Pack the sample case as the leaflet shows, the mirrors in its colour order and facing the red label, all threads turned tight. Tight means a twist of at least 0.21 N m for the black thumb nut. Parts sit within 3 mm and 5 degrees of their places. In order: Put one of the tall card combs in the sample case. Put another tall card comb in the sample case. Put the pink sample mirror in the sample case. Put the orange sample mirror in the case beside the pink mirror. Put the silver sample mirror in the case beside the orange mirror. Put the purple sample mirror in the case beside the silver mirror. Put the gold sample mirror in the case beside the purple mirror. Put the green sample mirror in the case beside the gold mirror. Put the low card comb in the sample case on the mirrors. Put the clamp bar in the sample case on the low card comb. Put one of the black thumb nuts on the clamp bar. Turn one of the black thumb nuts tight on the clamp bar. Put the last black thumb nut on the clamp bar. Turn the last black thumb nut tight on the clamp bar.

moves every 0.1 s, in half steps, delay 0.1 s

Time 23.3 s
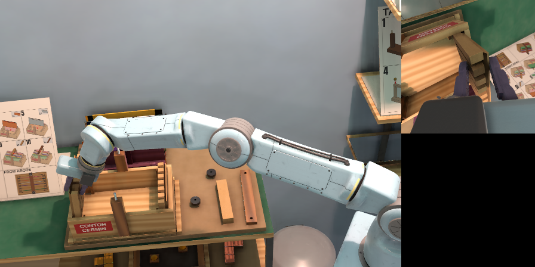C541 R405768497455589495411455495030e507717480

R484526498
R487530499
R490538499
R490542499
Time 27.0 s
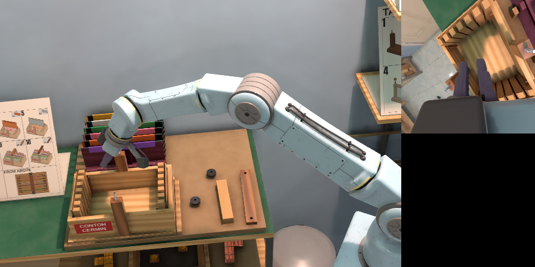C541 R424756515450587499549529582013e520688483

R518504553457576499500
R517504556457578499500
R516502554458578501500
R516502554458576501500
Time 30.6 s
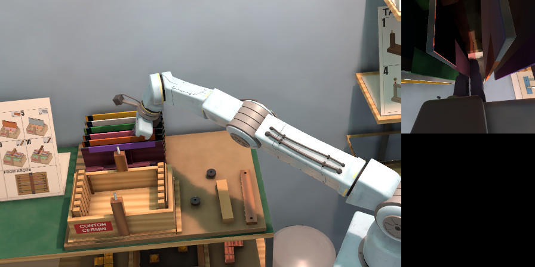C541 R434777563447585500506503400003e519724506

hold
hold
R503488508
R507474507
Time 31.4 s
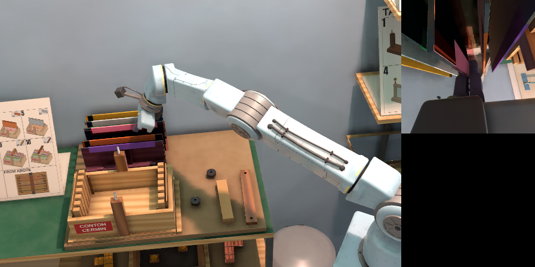C541 R437766562447585499506503400002e520713504

R509400499
R516396499498500501500
R518398491
R514404474497500499500
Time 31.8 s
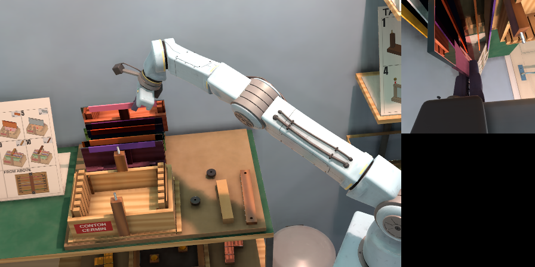C541 R440745561447585499506502400002e523703503

R505422445
R496442419
R489462402498500501500
R488476401
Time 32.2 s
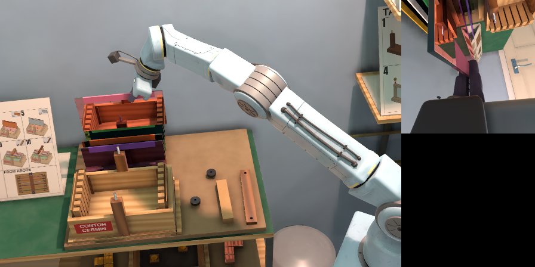C541 R439731545447585498506501400002e524686489

R488496403e497448418
R487520411
R491556439
R498580471497500499500
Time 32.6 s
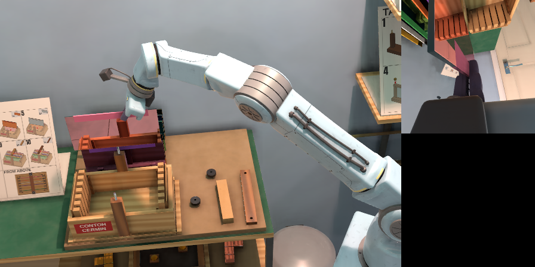C541 R437736527447585498506501400002e523678474

R500574493
R499550498
R501524497
hold
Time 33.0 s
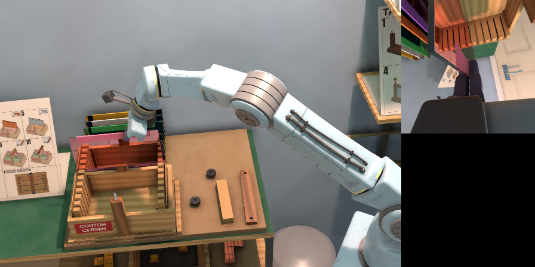C541 R437748526447585497506500400002e521681475

hold
R500496500501500502500
hold
R500498500
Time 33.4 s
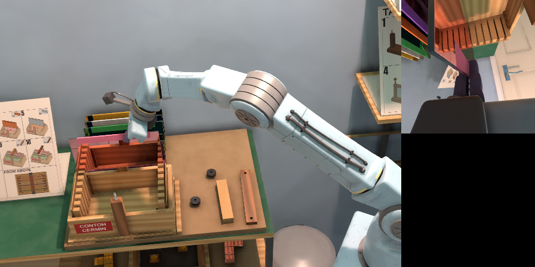C541 R437748526447585497506500400002e522681475

R500500500
R498510501
R497522502
R497530502
R500532500
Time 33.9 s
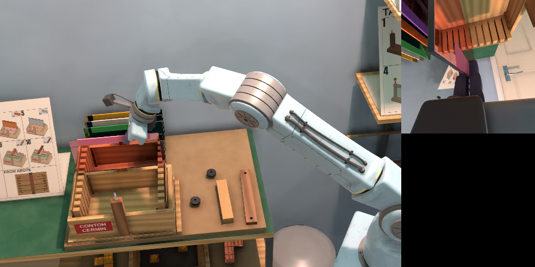C541 R436752526447585497506500400002e520683476

R503540501
R501552502
R501562502
R500564500
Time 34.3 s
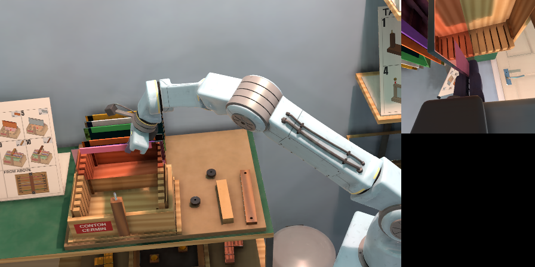C541 R436762526447585497506500400002e518687477

R500556500
R500546500
R500532500
R502522499
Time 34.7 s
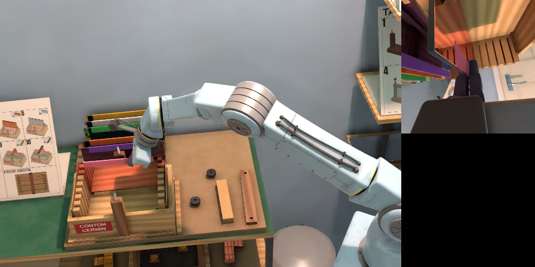C541 R436773526447585497506500400002e516692480

R502510499
hold
R500504500
hold
R500504500500500500510
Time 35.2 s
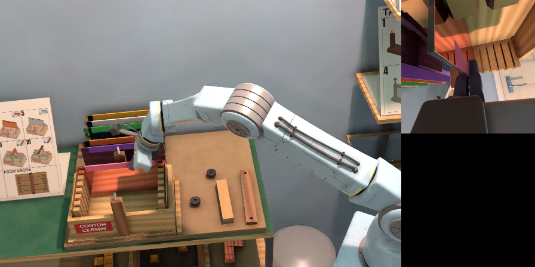C541 R436775526447585497506500400002e516692480

R500504500500500500507
hold
hold
R500496500
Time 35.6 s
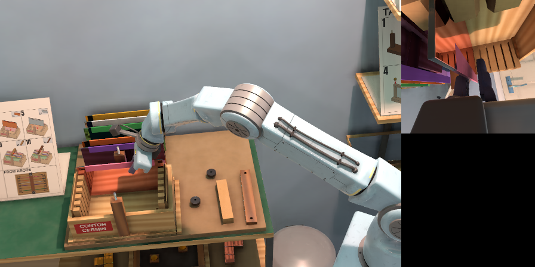C541 R436776526447585497506500400013e516692480

R499478503
R498458508
R495448529502502499500
R493454555505502497500
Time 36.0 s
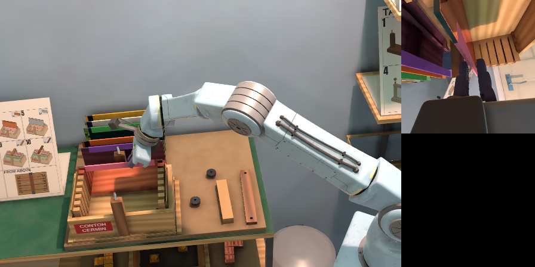C541 R436768529447585498505501400013e517690480

R487472582507502496500
R484488594506502498500
R487500580506502498500
R491500556
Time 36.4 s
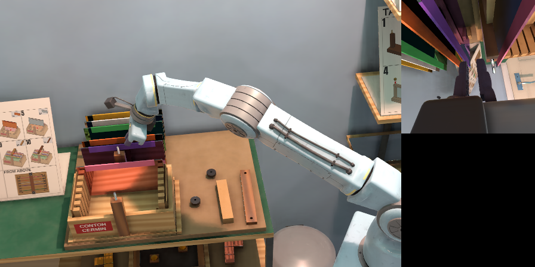C541 R433764547450586503504505400013e516702490

R494498528
hold
hold
hold
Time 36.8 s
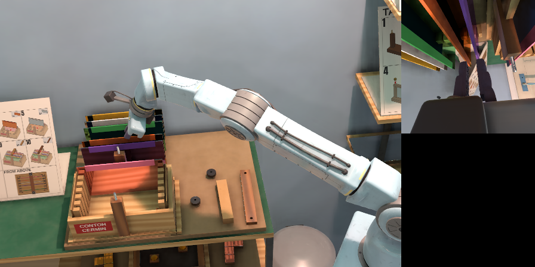C541 R432764551449586503504506400013e516706493

R494504516502500499500
R489508531
R488524534
R489534524
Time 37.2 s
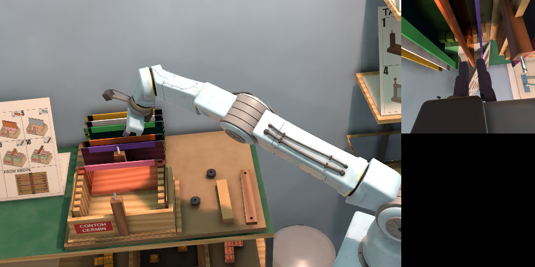C541 R431766555450587504504507400013e516715498

R492542510
R496544500498498501500
R498538494
R500530496497498499500
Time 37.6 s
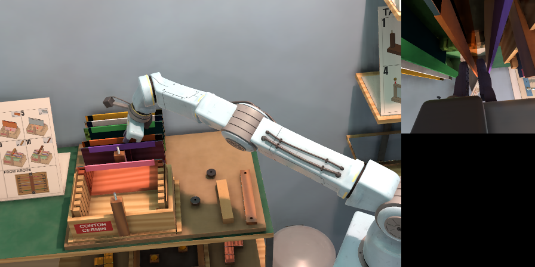C541 R429775556450586503504506400013e516722501

R500516496
hold
hold
R500498500500500500487
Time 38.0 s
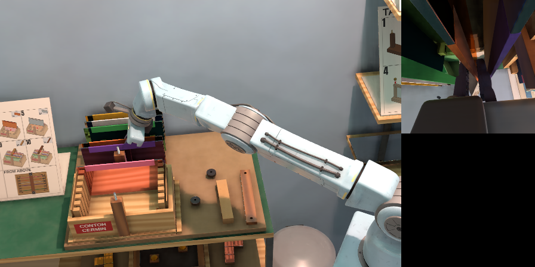C541 R429777556450587502505505400013e516724501

hold
R500500500
hold
hold
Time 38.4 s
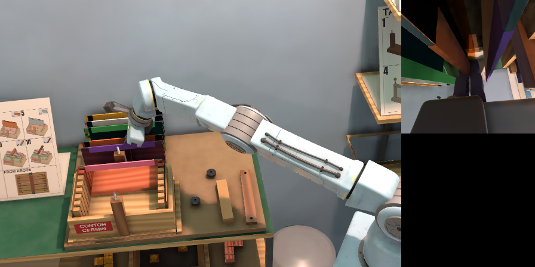C541 R429777555450587500506504400003e516724501

hold
hold
hold
R503486508
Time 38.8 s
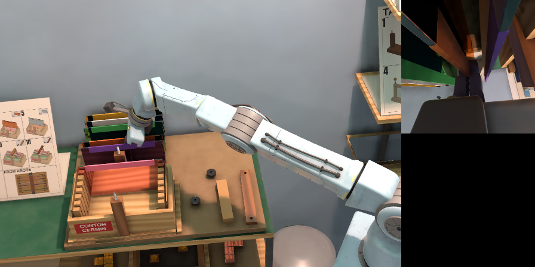C541 R429777555450587499506503400002e516725501

R504470507
R506450501503502501500
R507440496501500502500
R507420496
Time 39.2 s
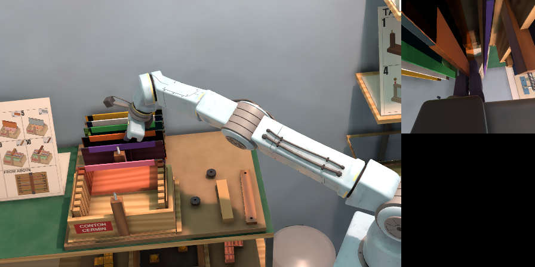C541 R431767554450587499506503400002e516717500

R507404496
R511392498
R518392498497500499500
R519392485
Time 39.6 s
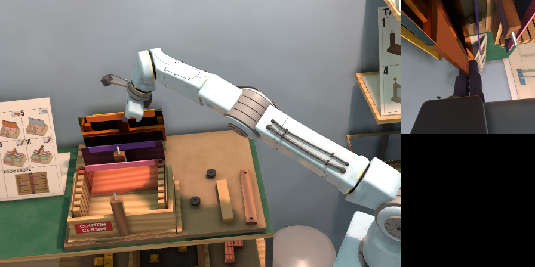C541 R433747554450587499506502400002e519708500

R514406467
R503436438
R493470416498500501500
R489492402
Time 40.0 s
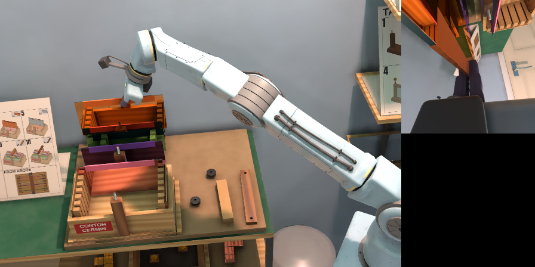C541 R434733542450586498506501400002e520691488

R488504396
R487530406499500498500e491466423
R488560427
R494570458
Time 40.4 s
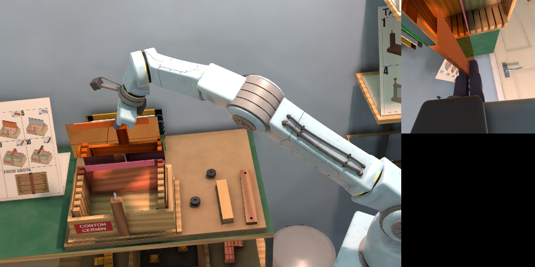C541 R431740522450587498506501400002e519683471

R501556483
R502534496498500501500
hold
hold
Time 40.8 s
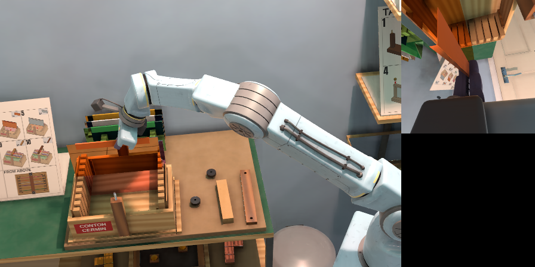C541 R431748520450587497506500400002e518684470

hold
R498510501
R498522501
R498530501
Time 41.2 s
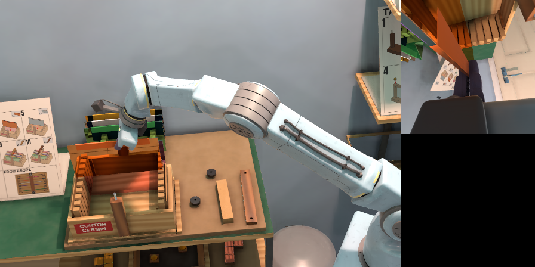C541 R431751520450587497506500400002e517685471

R500532500
R501542502
R500552500
R500564500
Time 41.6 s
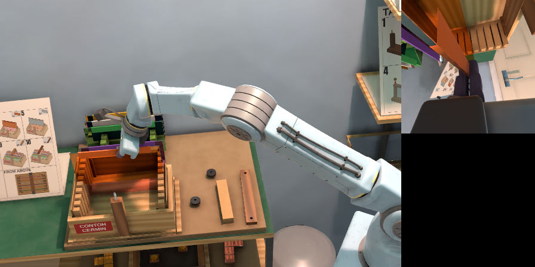C541 R431762520450587497506500400002e515688472

R500564500
R500556500
R500544500
R500530500
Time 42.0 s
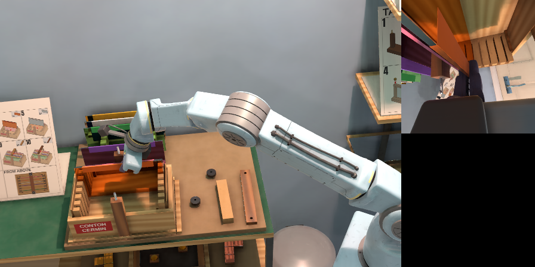C541 R431772520450587497506500400002e513693474

R500524500
R500512500
hold
hold
R500504500500502500510
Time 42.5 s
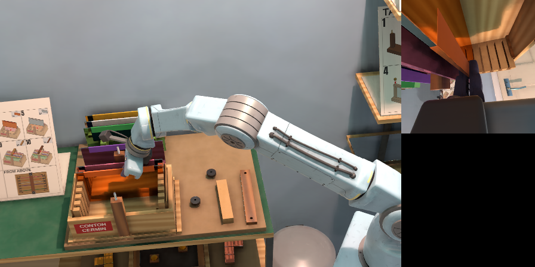C541 R431775520450587497506500400002e513695474

R500504500500502500507
hold
hold
R500496500
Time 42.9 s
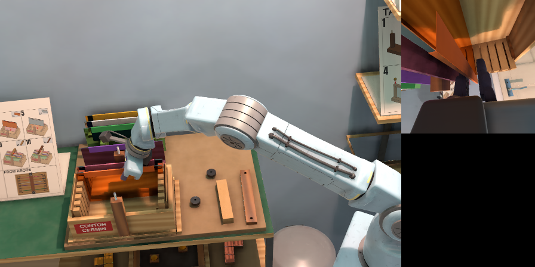C541 R431776520450587498505500400013e512695474

R500480500
R502462506
R504450524500500504500
R509450547501500509500
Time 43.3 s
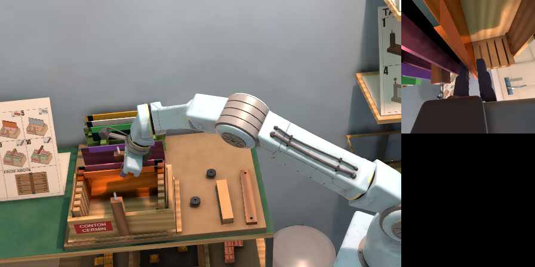C541 R431770521450586498505500400013e514692474

R516466573502500511500
R521486591503500512500
R522500600501500513500
R525500601501500513500
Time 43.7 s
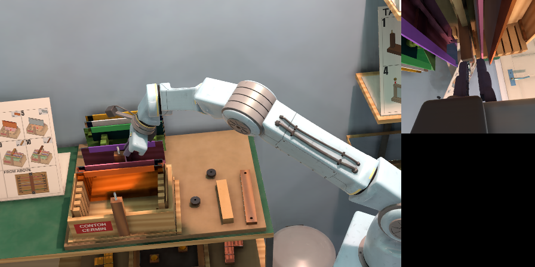C541 R435764538443582499505502400013e519693487

R525498601503502512500
R524498599503502512500
R522498597501500513500
R523498595501500513500
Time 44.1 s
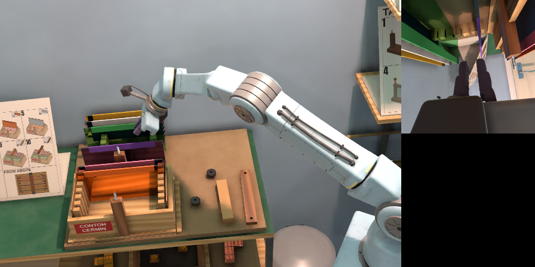C541 R440764559435576501504504400013e524700502

R517500575502502511500
R510500548502500506500
R505498523500500504500
R503500508
